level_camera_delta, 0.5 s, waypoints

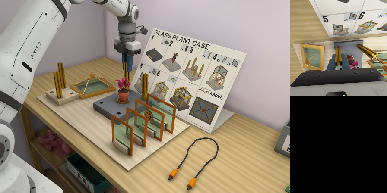R -59 407 950, 0 100 0, 73 0 -69, 17. Camera 563, 2 50 87, 100 -4 0

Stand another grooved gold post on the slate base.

R500530500500500500483
